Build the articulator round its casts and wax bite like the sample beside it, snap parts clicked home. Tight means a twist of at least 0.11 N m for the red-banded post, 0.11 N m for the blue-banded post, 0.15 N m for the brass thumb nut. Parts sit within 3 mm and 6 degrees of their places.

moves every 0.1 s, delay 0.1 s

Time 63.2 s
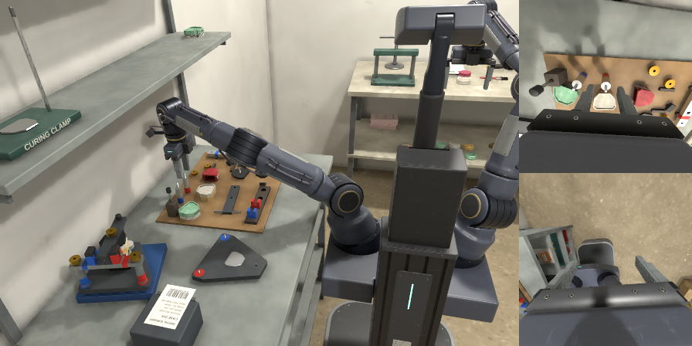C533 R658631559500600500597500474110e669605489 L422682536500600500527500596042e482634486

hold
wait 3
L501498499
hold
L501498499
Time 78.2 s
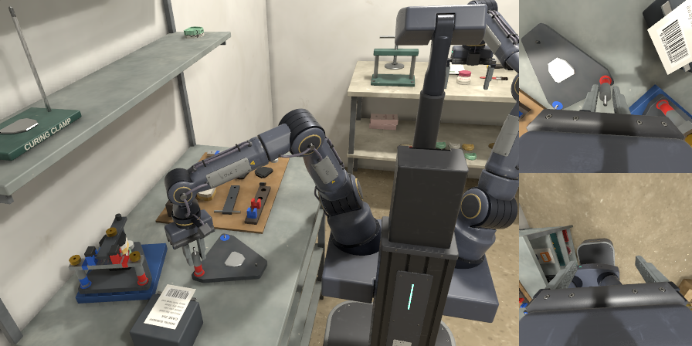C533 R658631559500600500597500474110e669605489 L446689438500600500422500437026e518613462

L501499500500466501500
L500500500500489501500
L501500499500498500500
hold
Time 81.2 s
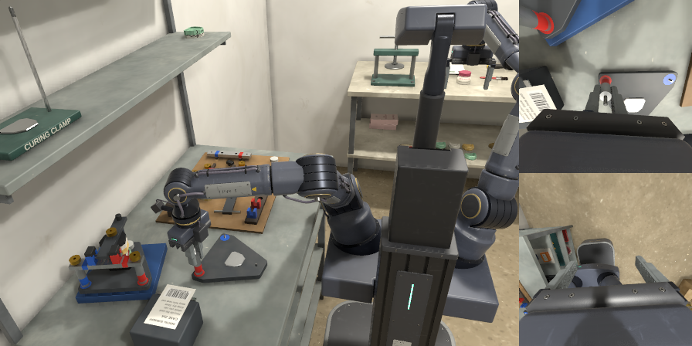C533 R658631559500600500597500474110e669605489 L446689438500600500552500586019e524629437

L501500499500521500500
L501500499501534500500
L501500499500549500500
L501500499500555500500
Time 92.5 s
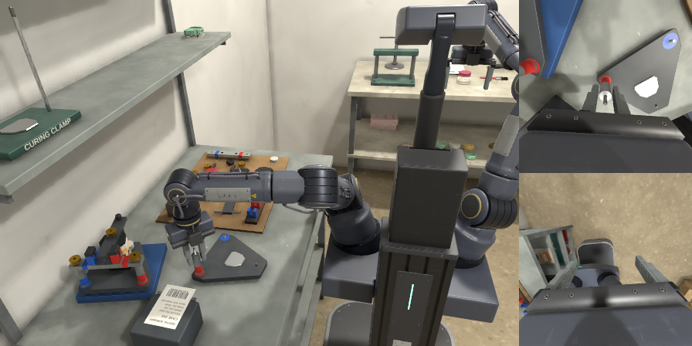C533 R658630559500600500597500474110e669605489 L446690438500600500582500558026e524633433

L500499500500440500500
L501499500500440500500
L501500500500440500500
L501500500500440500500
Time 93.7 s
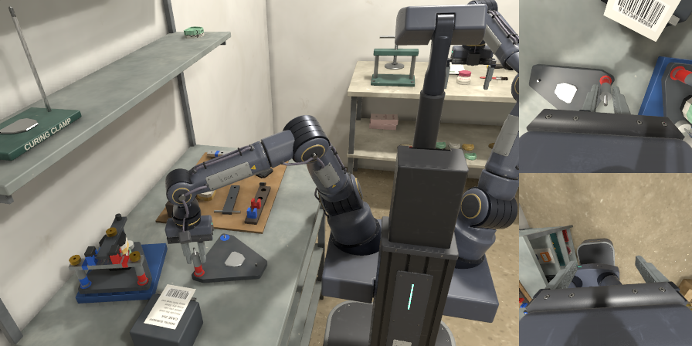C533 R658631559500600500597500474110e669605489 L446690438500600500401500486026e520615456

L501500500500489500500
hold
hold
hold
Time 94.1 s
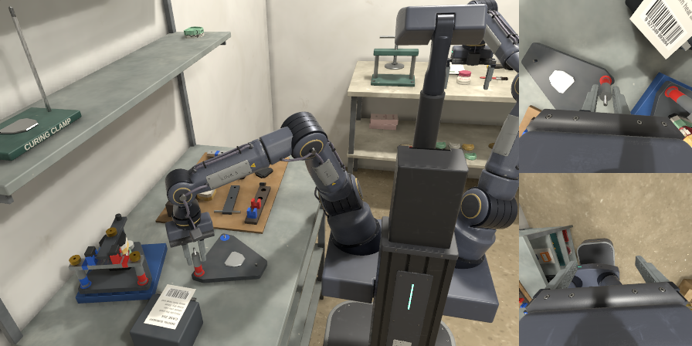C533 R658630559500600500597500474110e669605489 L446690438500600500405500468026e519614459

L501499500500500501487
hold
hold
hold
hold
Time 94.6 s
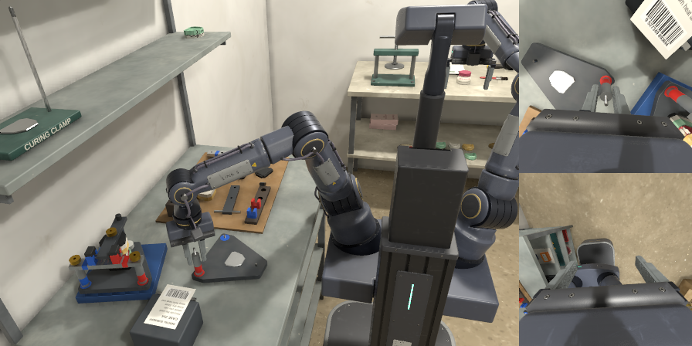C533 R658631559500600500597500474110e669605489 L446690438500600500405500468025e519614459

hold
L501499500500501499500
L501499500500516499492
L501500500500539500500e505507483
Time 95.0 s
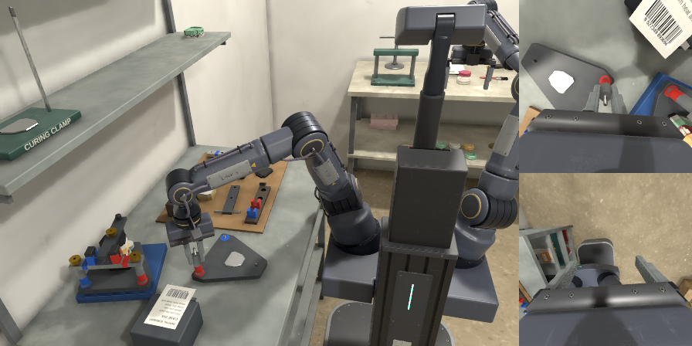C533 R658631559500600500597500474110e669605489 L446690438500600500404500471019e519614459

L501500500500554500500
L501500500500560500500
L501500500500559500500
L501500500500560500500
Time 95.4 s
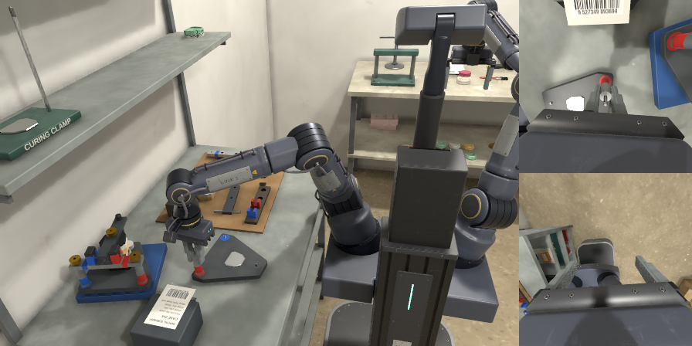C533 R658630559500600500597500474110e669605489 L446690438500600500412500548019e522617451

L501499500500548500500
L501499500500532500500
L501499500500523500500
L501499500500520500500
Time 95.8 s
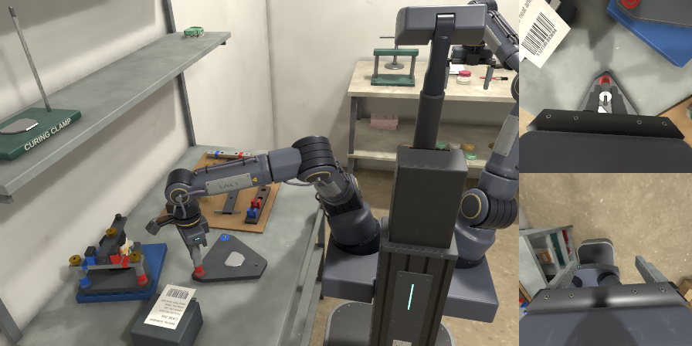C533 R658630559500600500597500474110e669605489 L446690438500600500458500591019e523622445

L501499500500519500500
L501499500500519500500
L501500500500530500500
L501500500500546500500
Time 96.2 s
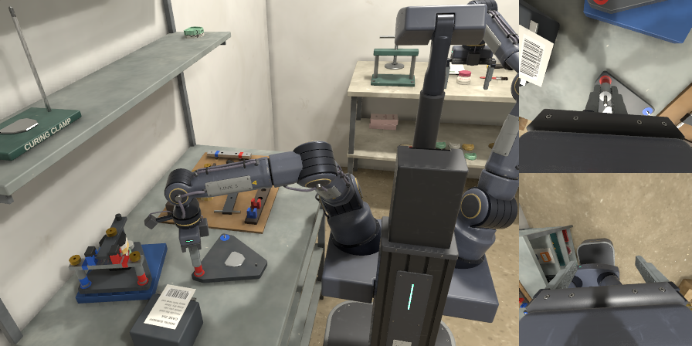C533 R658630559500600500597500474110e669605489 L446690438500600500487500599019e523624442

L501500500500556500500
L501500500500558500500
L501500500500559500500e500520483
L501500500500559500500
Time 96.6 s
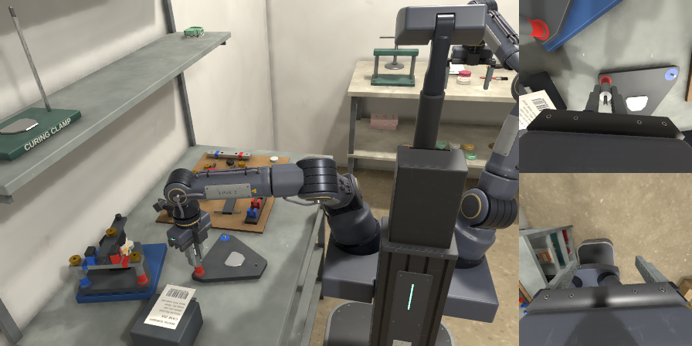C533 R658630559500600500597500474110e669605489 L446690438500600500565500576019e524630436

L501500500500549500500
L501500500500533500500
L501500500500523500500
L501500500501520500500
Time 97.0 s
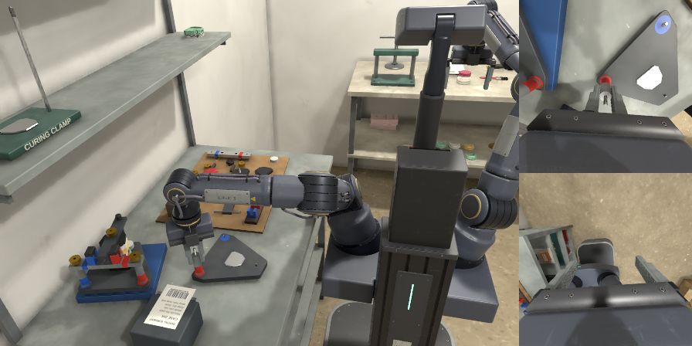C533 R658630559500600500597500474110e669605489 L446690438500600500597500523019e523636431

L501500500500519500500
L501500500500520500500
L501500500501530500500
L501500500500545500500
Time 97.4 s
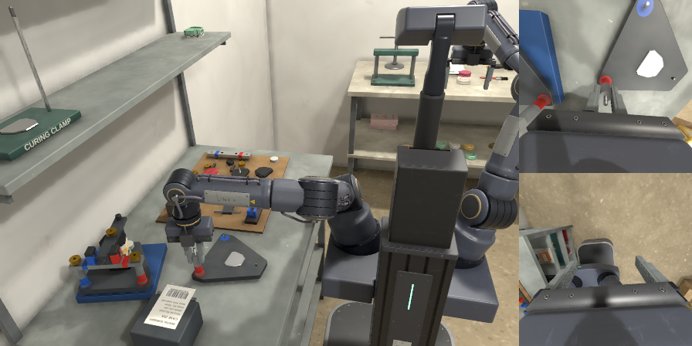C533 R658631559500600500597500474110e669605489 L446690438500600500600500491019e523638430

L501500500500556500500
L501500500501558500500e496518490
L501500500500559500500
L501500500500560500500
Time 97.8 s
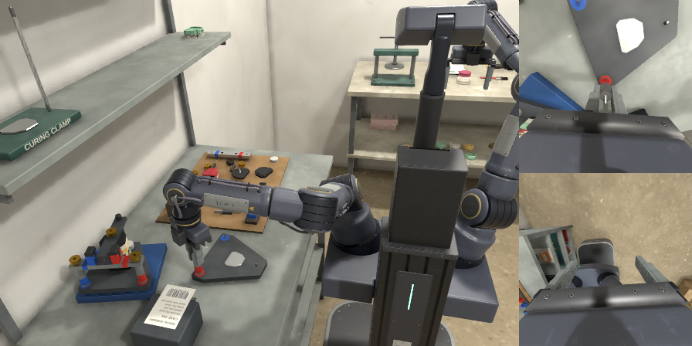C533 R658630559500600500597500474110e669605489 L446690438500600500562500422019e522644426

L501500500501545500500
L501500500500519500500
L501500500500505500500
hold
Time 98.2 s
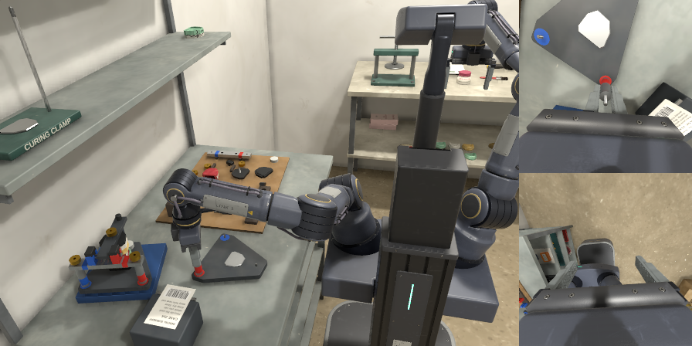C533 R658630559500600500597500474110e669605489 L446690438500600500515500401019e521648424

L501500500500500500510
L501500500500500500507
hold
hold
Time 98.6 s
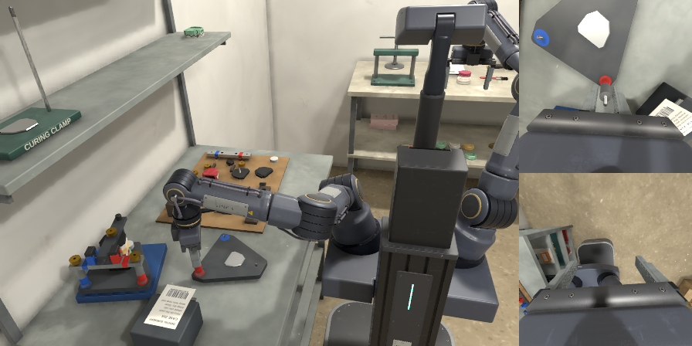C533 R658630559500600500597500474110e669605489 L446690438500600500515500401029e521648424

L500499500
L500499500500484500500
L500499500500460500500
L500499500500445500500e503490505
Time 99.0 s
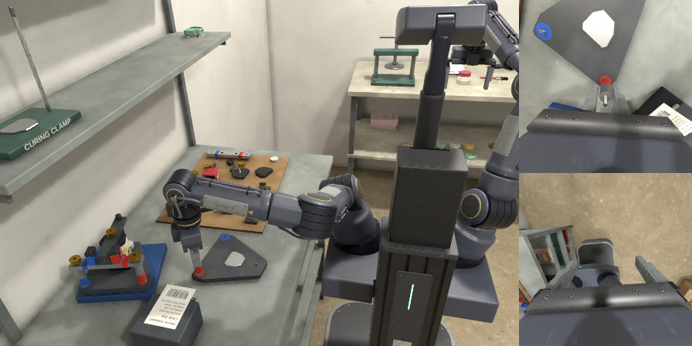C533 R658630559500600500597500474110e669605489 L446690438500600500532500405026e521647425

L501499500500442500500
L501499500500441500500
L500499500500440500500
L500499500500439500500
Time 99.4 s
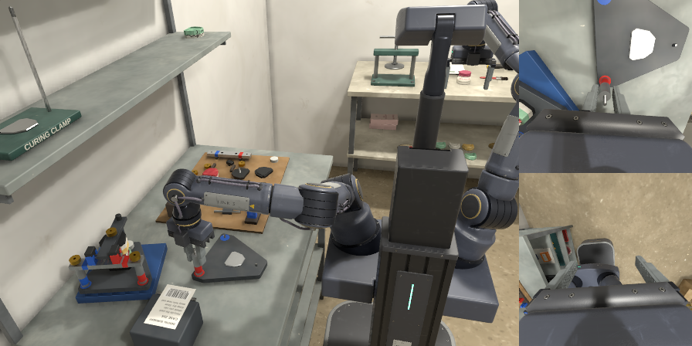C533 R658630559500600500597500474110e669605489 L446690437500600500593500463026e523642427

L501499500500440500500
L501499500500441500500e503486509
L500500501500441500500
L500500501500441500500
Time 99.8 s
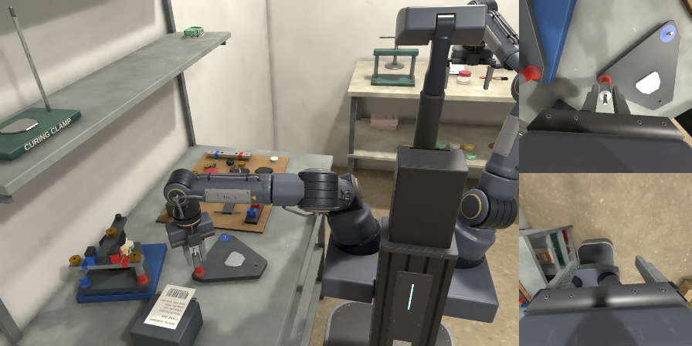C533 R658630559500600500597500474110e669605489 L446690438500600500587500549026e524635432

L501499500500440500500
L501499500500441500500
L500499500500441500500
L500499500500441500500
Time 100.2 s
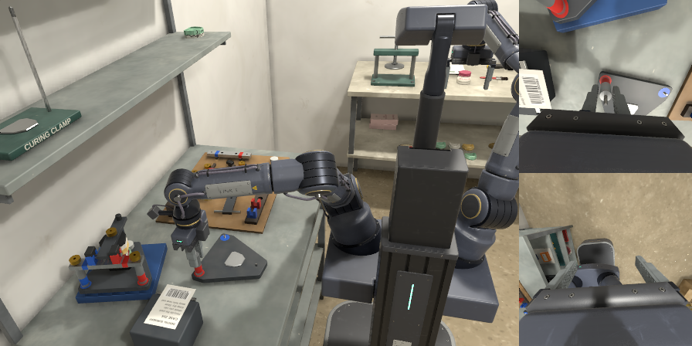C533 R658631559500600500597500474110e669605489 L446690438500600500517500599026e524627438

L501499500500440500500e499487515
L501500500500441500500
L500500500500441500500
L500499500500441500500
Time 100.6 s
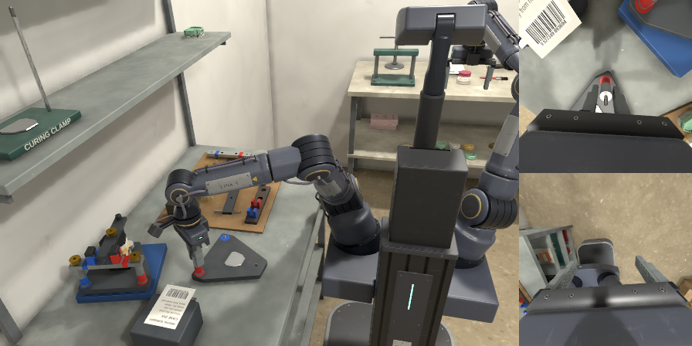C533 R658630559500600500597500474110e669605489 L446690438500600500433500575026e523621445

L500499500500441500500
L501499500500440500500
L500499500500440500500
L501500500500456500500
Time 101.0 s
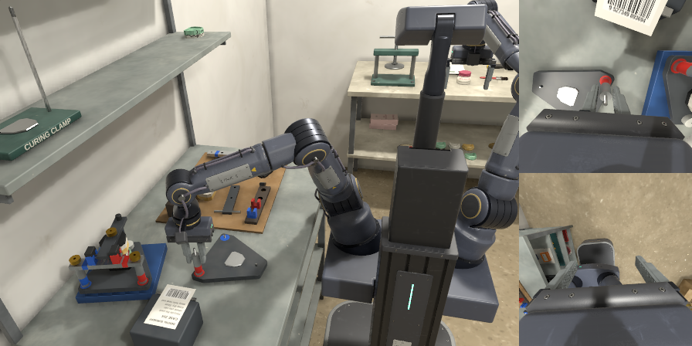C533 R658631559500600500597500474110e669605489 L446690438500600500400500495026e520616454

L501500500500480501500
hold
hold
L500499500
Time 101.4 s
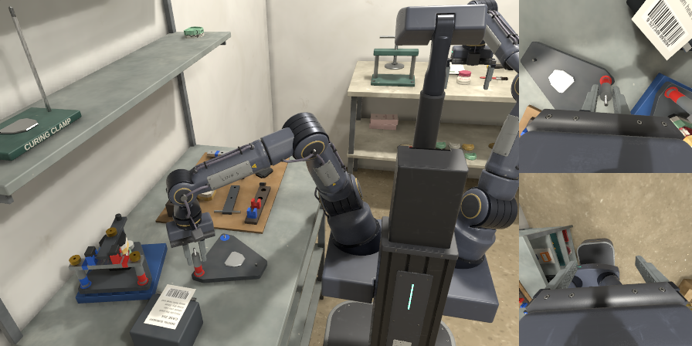C533 R658631559500600500597500474110e669605489 L446690438500600500406500467026e520614458

hold
L500499499500500500486
hold
L501500500
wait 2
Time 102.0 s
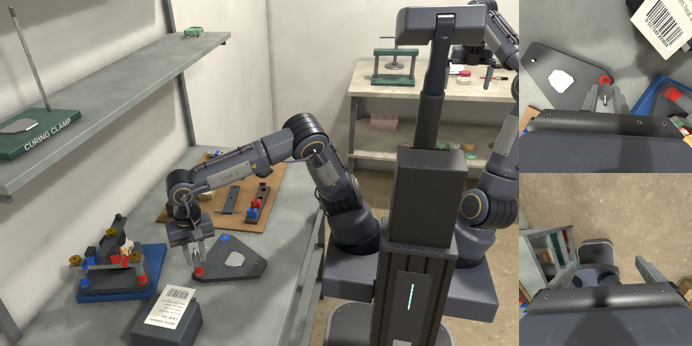C533 R658631559500600500597500474110e669605489 L446690438500600500406500467026e519614458

hold
L501499500500506500500
L501499500500526500492
L501499500500546500500
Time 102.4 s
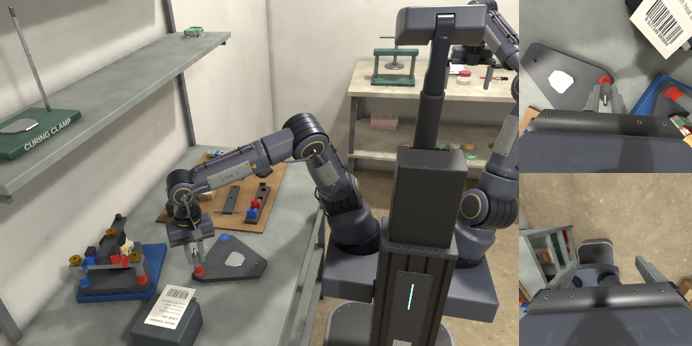C533 R658630559500600500597500474110e669605489 L446690438500600500405500470019e520614458

L501499500500553500500
L501499500500556500500
L501499500500556500500
L501499500500556500500
